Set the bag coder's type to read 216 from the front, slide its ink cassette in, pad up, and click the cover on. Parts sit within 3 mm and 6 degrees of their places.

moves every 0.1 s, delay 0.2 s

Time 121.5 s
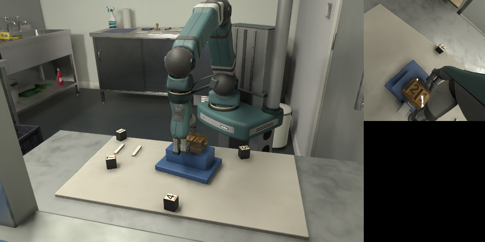C525 R503601435524581553466558426054t515504626i523571600m504575606e528518510

Rt500493499
Rt500498500
Rt500498500
hold
Rt499497499
Rt499497499
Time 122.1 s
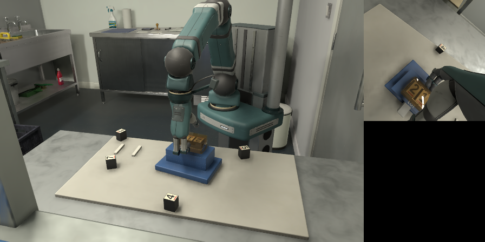C525 R503601435524581553466558426066t516493624i523572600m504575606e528518510

R500499500t500498499
R499494499t500499500
R499486498
R501475501
R504468507
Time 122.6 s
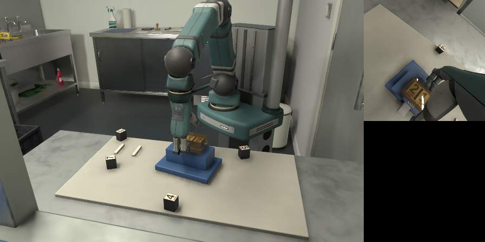C525 R503600434524581553466558426069t515490624i523572600m504575606e528518510

R512477520501500500500
R519492529502500499500
R517503527
R510508517
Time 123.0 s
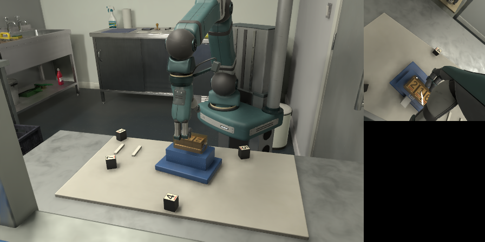C525 R506590440525581553466559426068t515490624i523572600m504575606e532514518

R504511507
R501510502501500500500
R501511501m500500501
R500513501m500501501
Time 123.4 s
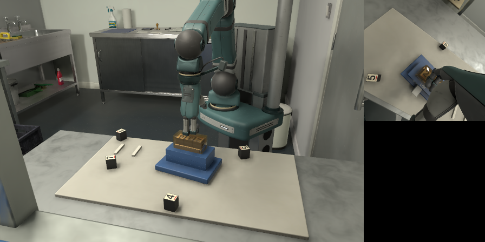C525 R510592446525581554466559427068t515490624i523572600m504574605e534512522

R501514502m500503502
R501515503
R502514504
hold
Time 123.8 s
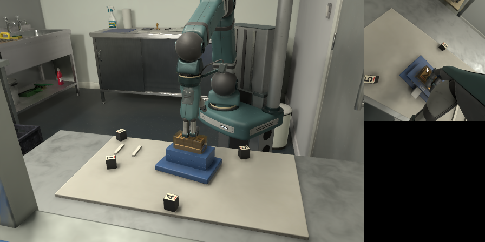C525 R510594445524582552466557425066t515490624i523572600m504569601e534512522

Rm500504503
hold
hold
R502507505
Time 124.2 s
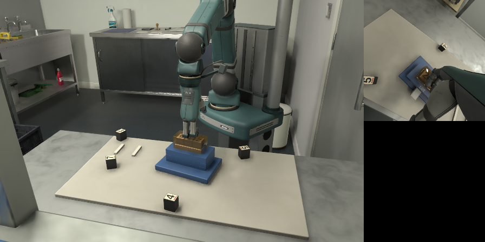C525 R510595445524583550466556424065t515490624i523572600m504568599e534512522

R502502505
R502494505m500502503
R502484505
R502472505
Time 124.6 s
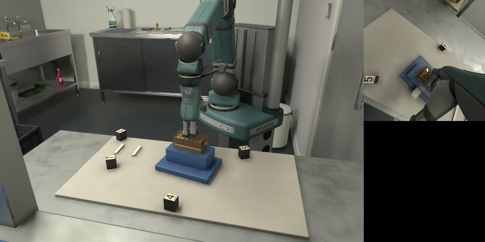C525 R510594446524582552466557425066t515490624i523572600m504571601e534512522

R503465507
R503465509
R503469509
R502477506
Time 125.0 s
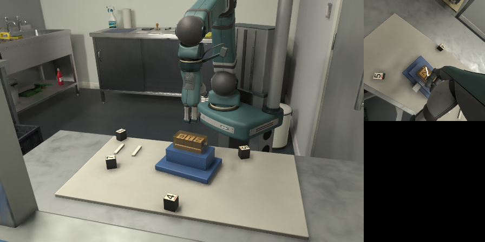C525 R512580449525580554466560427066t515490624i523572600m504571602e535511526

R502486504
R501494502
hold
hold
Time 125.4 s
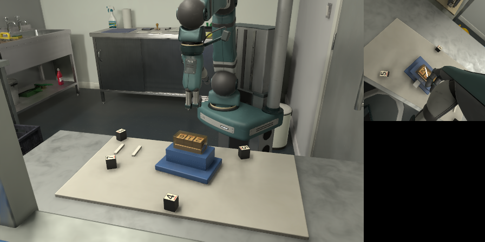C525 R512573451525580554466560427066t515490624i523572600m504571602e536510529

hold
hold
hold
hold
